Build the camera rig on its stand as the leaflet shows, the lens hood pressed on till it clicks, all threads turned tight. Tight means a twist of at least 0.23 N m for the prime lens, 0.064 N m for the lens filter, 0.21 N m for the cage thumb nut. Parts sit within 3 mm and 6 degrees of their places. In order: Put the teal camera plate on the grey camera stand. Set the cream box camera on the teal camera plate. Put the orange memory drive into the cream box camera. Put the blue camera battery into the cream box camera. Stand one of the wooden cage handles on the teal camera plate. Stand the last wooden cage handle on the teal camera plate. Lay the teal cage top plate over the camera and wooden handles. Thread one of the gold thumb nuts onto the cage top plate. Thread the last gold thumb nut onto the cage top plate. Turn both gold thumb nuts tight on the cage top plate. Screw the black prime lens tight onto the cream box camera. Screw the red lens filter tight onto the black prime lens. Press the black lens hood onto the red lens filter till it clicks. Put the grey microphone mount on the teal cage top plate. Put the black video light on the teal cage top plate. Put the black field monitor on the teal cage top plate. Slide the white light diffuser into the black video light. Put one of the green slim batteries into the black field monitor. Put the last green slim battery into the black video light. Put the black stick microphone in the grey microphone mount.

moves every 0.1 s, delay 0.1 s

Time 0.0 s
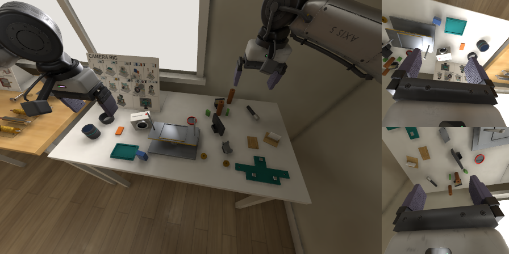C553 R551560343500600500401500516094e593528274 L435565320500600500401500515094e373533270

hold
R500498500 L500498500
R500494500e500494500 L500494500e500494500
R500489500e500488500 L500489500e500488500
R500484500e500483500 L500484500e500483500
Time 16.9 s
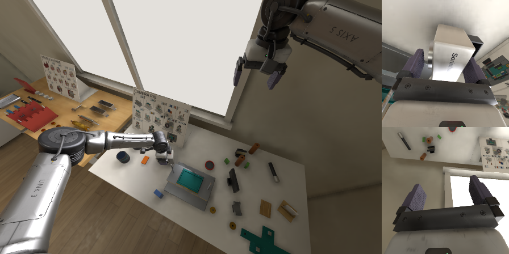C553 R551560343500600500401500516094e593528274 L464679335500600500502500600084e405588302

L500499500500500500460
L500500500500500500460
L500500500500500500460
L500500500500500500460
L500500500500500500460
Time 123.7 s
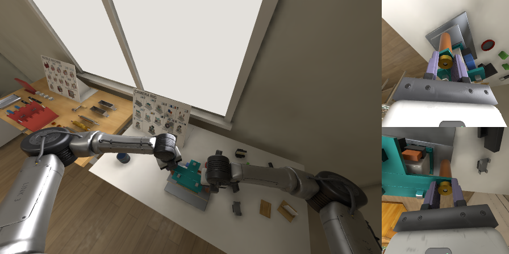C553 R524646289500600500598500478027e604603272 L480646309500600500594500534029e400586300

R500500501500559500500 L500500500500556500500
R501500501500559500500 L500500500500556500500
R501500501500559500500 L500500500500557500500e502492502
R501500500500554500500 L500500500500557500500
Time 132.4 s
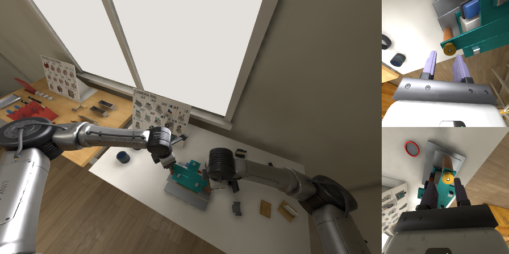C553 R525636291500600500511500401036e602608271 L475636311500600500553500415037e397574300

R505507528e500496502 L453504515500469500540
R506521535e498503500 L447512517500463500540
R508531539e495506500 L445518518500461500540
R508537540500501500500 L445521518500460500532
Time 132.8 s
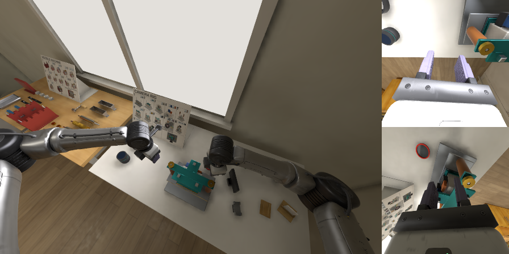C553 R528641305500600500511500401036e602605272 L455639317501600500587500450051e382574290

R507534535 L445521517499460500500
R505526526 L445521517500460501500e479505477
R503516515 L446522518500460501500e482504479
R501507506 L446523518500460500500e485505481
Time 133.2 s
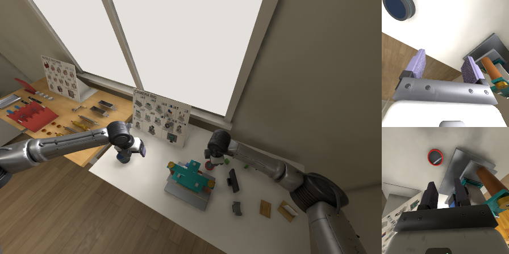C553 R530654318500600499510499401036e599609273 L430649325500600500600500509079e370578278

L447524517500460500500e488505484
L449527517500461500500e493506490
L455531515501466501500
L465534512501475501500
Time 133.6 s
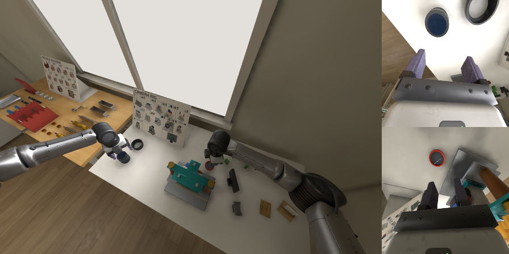C553 R530655319500600500510500401036e598609273 L407660333500600500577500564079e365580272

L477532507500486500500
L489528504500494500500
L497519502
L501509500
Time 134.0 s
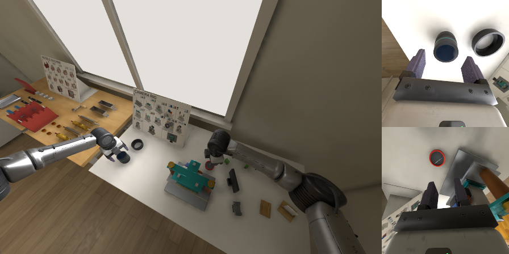C553 R530654319500600500510500401036e598609273 L398673335500600500562500578079e366585272

hold
hold
L500509501
L500518501
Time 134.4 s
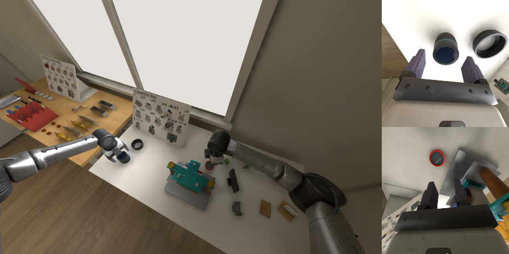C553 R530654319500600500510500401036e598609273 L399675335500600500563500578079e367586273

L500521500
L500519500
L500511500
L500503500
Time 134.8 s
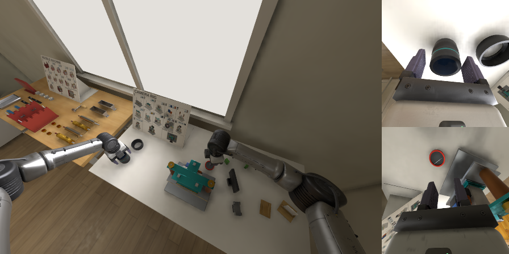C553 R530654319500600500510500401036e598609273 L399683335500600500563500578079e370590275

L500500500
L500500500500500500460
L500500500500500500460
L500500500500500500460
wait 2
L500500500500500500460
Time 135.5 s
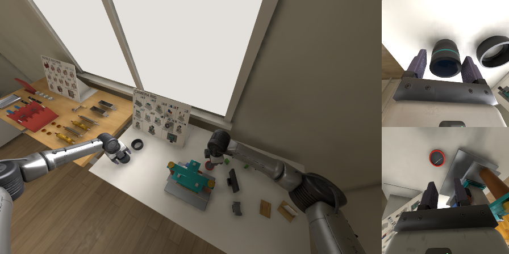C553 R530654319500600500510500401036e598609273 L398683335500600500563500578065e370591275

L500500500500500500460
L500500500500500500490
L500500500500500500490
L500500500500500500490
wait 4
L501489499
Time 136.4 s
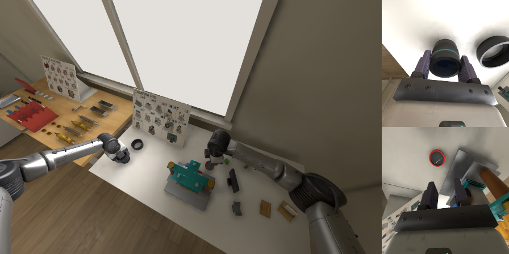C553 R530654319500600500510500401036e598609273 L399683335500600500563500578057e370591275

L504479497501500500500
L512475491503497499500e489484491
L522478483506494497500
L532483475512489493500
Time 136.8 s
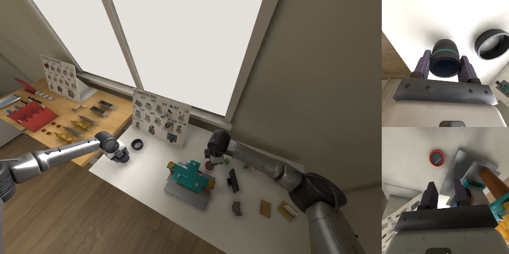C553 R530654319500600500510500401036e598609273 L401676333500600502562498579057e367587272

L539488470516485489500
L542491468518483486500
L543493468519482484500
L542495469518482483500
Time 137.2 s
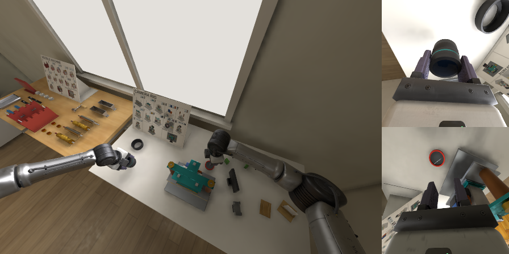C553 R530654319500600500510500401036e598609273 L417671321511596526542472586057e360585262

L542495469517483482500
L542495469516484480500
L542495469516485479500
L543494468516486477500
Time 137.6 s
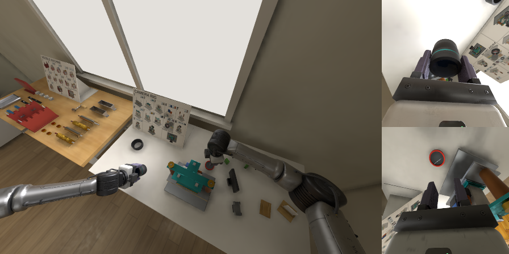C553 R530654319500600500510500401036e598609273 L435668308525580554508442581057e358592256

L544493466517487475500e512540494
L546492464517487473500
L547491464516489471500
L546492464516491471500
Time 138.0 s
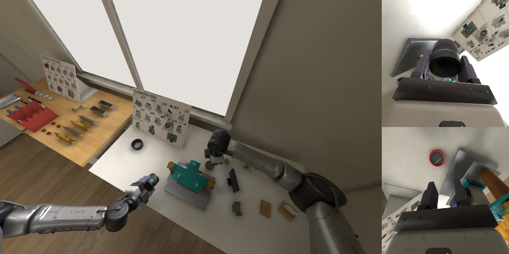C553 R530654319500600500510500401036e598609273 L455666293536552577469429563057e363610252

L546492465516493471500e534555483
L546492468514496472500e538550485
L545493475512498477500e538544487
L540494484509499483500e537535492
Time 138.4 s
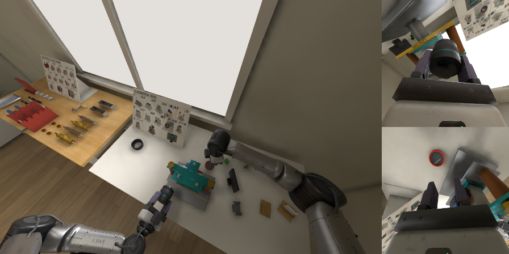C553 R530654319500600500510500401036e598609273 L475663278542516590433439542057e377634245

L533495496505500490500
L525497506503500495500
L517498514
L511499515
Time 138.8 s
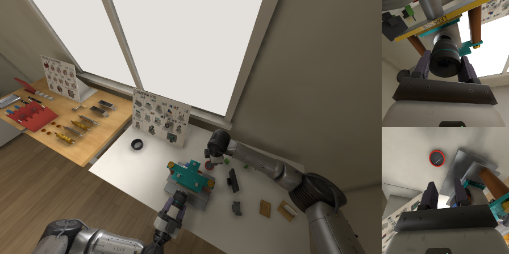C553 R530654319500600500510500401036e598609273 L490661275542500591422448536057e391645244

hold
hold
L499500500
hold
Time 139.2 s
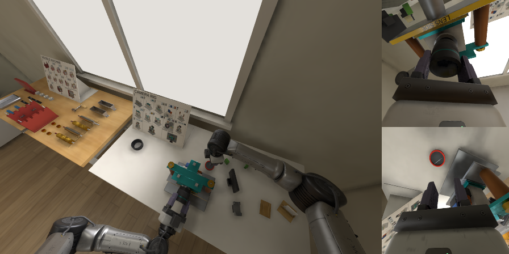C553 R530654319500600500510500401036e598609273 L493661279542500591422448536057e394646245

hold
L501499504
L503499507
L504499509
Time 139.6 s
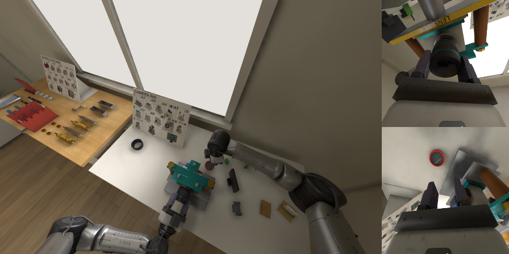C553 R530654319500600500510500401036e598609273 L493661279542500591422448536057e394646246

L504500509
L503500507
L502499504
hold
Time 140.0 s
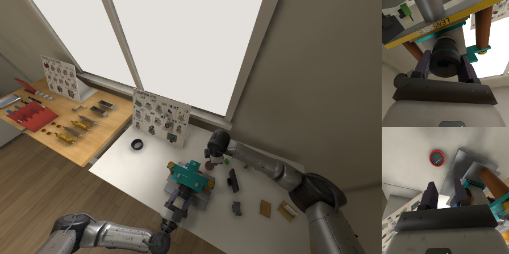C553 R530654319500600500510500401036e598609273 L494661283542500591422448536057e395646247

hold
L501500502509500518506e501498508
L500500501517500536500
L500499501520500543500e502496511
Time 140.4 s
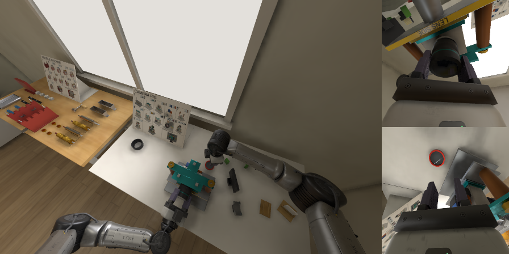C553 R530654319500600500510500401036e598609273 L494661283541499591428439532057e395646249

L501499501520500544500
L501499501520500544500
L501500500521500543500e503496511
L501500500521500543500
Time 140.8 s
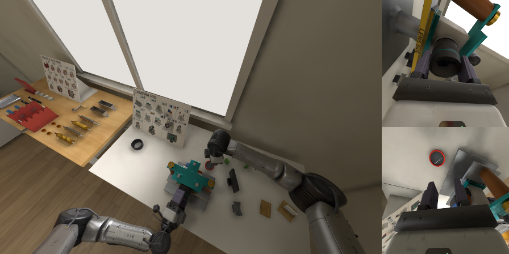C553 R530654319500600500510500401036e598609273 L494660283542500591483402508058e396645252

L501499500520500543500
L501500500520500543500e503496511
L500500500519500540500
L500499501512501526500
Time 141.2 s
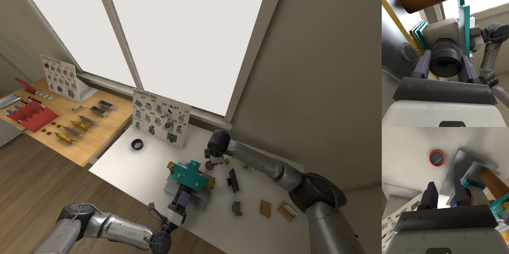C553 R530655319500600500510500401036e598609273 L495661283541500591546414479058e397643257

L499501501505500511500
hold
L500501500
L501500500500500501510
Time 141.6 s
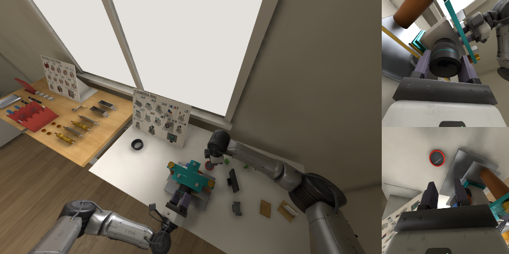C553 R530655319500600500510500401036e598609273 L494661283542500591564429471058e398643258

L501500500500500501508
hold
hold
L500500500
hold
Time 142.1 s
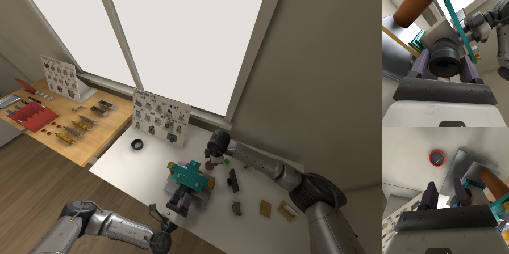C553 R530655319500600500510500401036e598609273 L495661283542500591564429471066e398643258

R500500500500500500540
R501507502500500500540 L497500493
R501518505500500500540 L492500482
R500531508500500500537 L486501473496501497500e488500488
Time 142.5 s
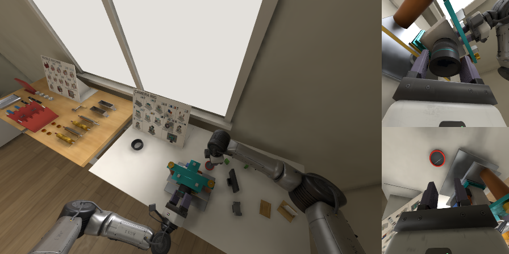C553 R531656319500600500510500401041e598610272 L494661282542500591564429471066e397643257

R501541511 L482503468488502491500e482497486
R502546513 L480505473480503485500e477491486
R502546512 L479508482473503480500e472484490
R502539509 L479510495468501477500e470478496
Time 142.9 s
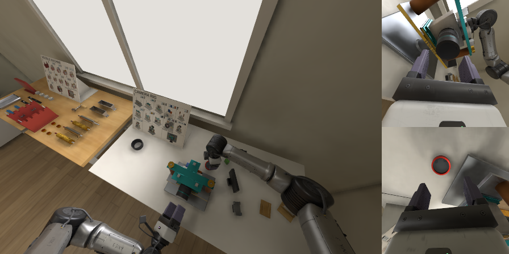C553 R531672324500600499510499401077e593616272 L487662270545510589554418482066e390641252

R501528505 L481511507465500477500e470473502
R501516502 L484511515465497479500e473471507
R500506501 L486511519464495481500e478471509
L487510521464492483500e482471511
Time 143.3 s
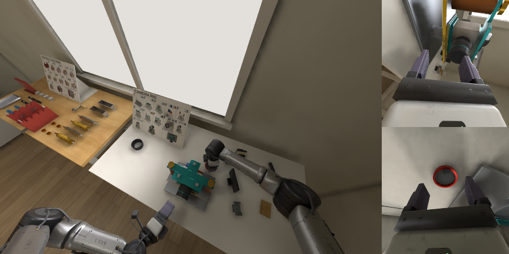C553 R532685326500600500510500401078e589620271 L479666271552536577522407528066e377630252

L487508523464489485500
R500500500 L487506523465487488500
L487504523465484491500
L486502523466481493500
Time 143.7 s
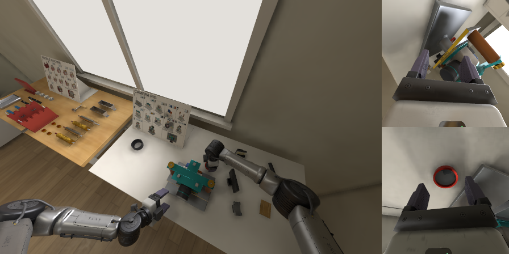C553 R532685326500600500510500401078e589621271 L473670281553561559494433574066e371618256

L486501523467478496500
L485501522469475499500
L485500522471472501500e505487519
L485498521473470503500
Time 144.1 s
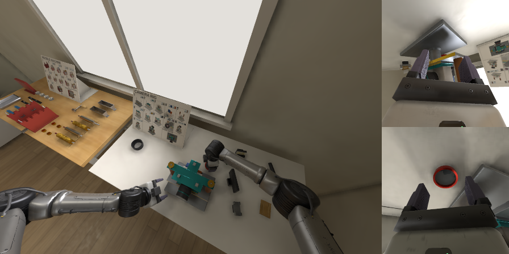C553 R532685326500600500510500401078e589621271 L467671291542582539461477589066e370610263

L485496521474468506500
L486496521476466507500
L486495521479465509500
L485494521482466510500
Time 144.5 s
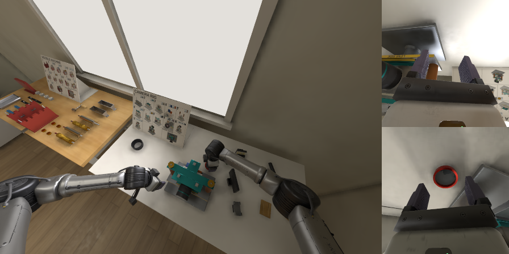C553 R532685326500600500510500401078e589620271 L460669300521596519423504564066e373607271

L485492523485468510500
L486492522489476509500e510494514
L489493520494486506500
L493495513498494502500
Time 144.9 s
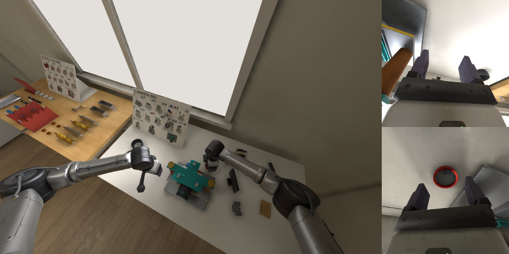C553 R532685326500600500510500401078e589620271 L454666310502600502402502521066e379606277

L497498505
hold
hold
R500501500
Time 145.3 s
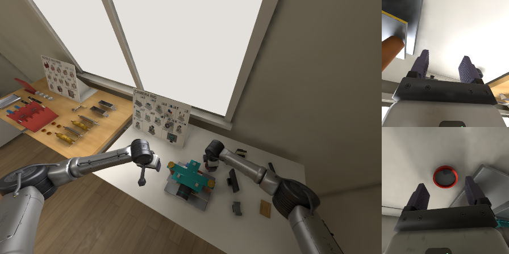C553 R532685326500600500510500401078e589621271 L452665313500600500401500516066e379605278

R500509500
R500517500
R500519500
R500517500
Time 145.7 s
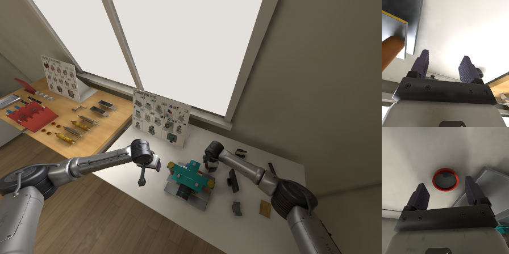C553 R532689326500600500510500400078e587622270 L452665313500600500401500516066e379605278

R501510500
R500504500
hold
R500500500500500500460
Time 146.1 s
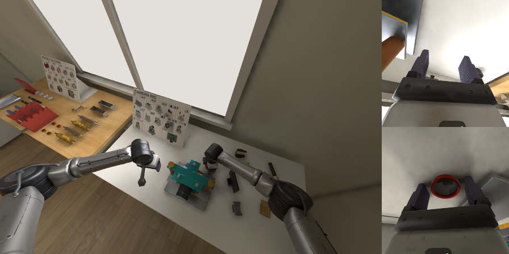C553 R532694326500600500510500401078e586624269 L452665313500600500401500516066e379605278

R500499500500500500460
R500499500500500500460
R500500500
R500500500500500500460
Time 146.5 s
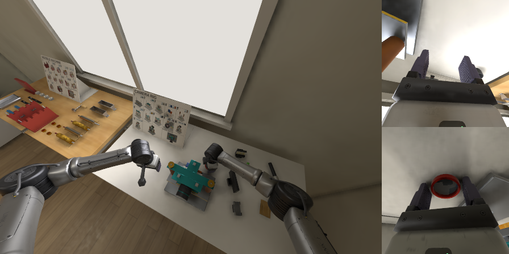C553 R532694326500600500510500401063e586624270 L452665313500600500401500516066e379605278

R500500500500500500460
R500500500500500500490
R500500500500500500490
R500500500500500500490
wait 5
R500486500
R500471500
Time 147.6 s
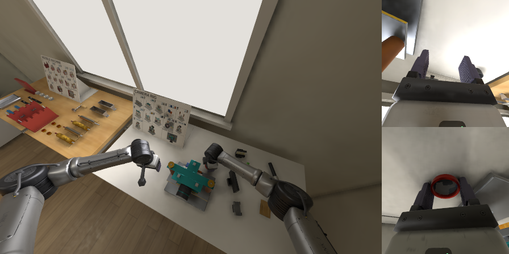C553 R532694326500600500510500401056e586624270 L452665313500600500401500516066e379605278

R501456501
R501446500
R500441500
R500441500
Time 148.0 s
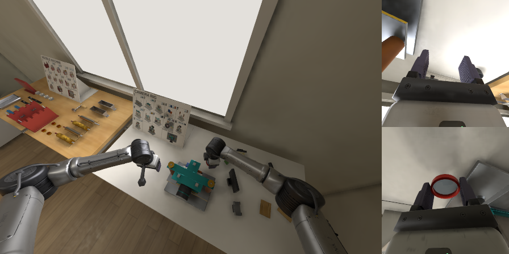C553 R532676326500600500510500401056e591617271 L452665313500600500401500516066e379605278

R500441500
R500441500
R500441500
R500440500e505470510
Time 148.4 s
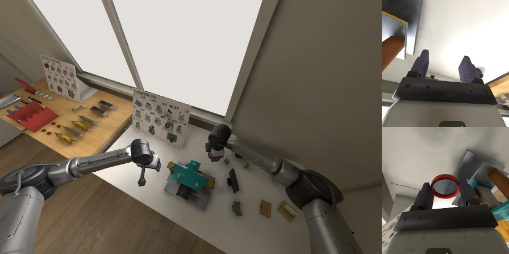C553 R532650326500600500510500400056e596607275 L452665313500600500401500516066e379605278

R500441500e504468510
R500441501e503463510
R500442501e504452510
R500446500e505450507
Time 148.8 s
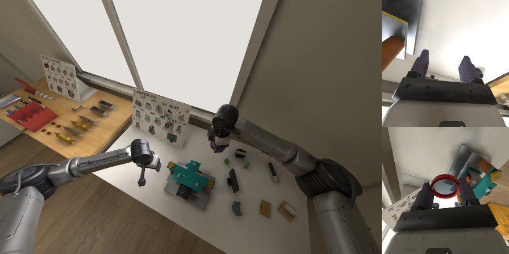C553 R532624326500600500510500401056e598592280 L452665313500600500401500516066e379605278

R500459500e503458504
R500472500e503468501
R500485500
hold
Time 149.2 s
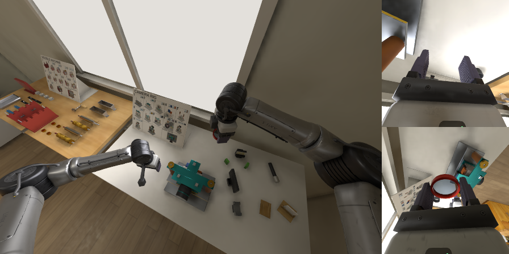C553 R532606326500600500510500401056e599574282 L452665313500600500401500516066e379605278

hold
hold
R500491500 L494494508
R500482500e500485500 L487488518e498495500
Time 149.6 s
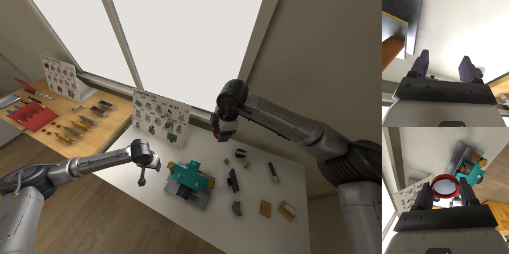C553 R532604326500600500510500401056e599573282 L452665313500600500401500516066e379605278

R500486501e501485500 L481483526e495487502
R500496500 L480481528
L483483524
L488488517
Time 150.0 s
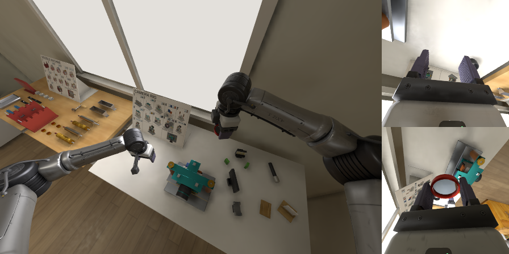C553 R532599326500600500510500401056e599568282 L444657324501600500401501516066e377600279

L494494508
hold
R500500500 L500500500
hold
B499500500
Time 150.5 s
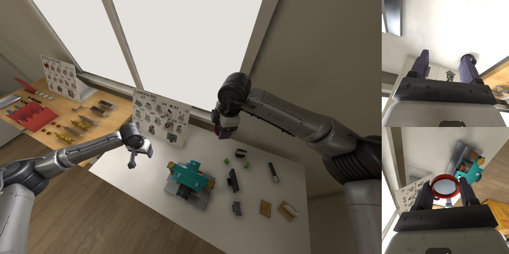C553 R532599326500600500510500401056e599568282 L441654328500600500401500516066e376598279

B493502498
B482505494
B469509490
B458512487
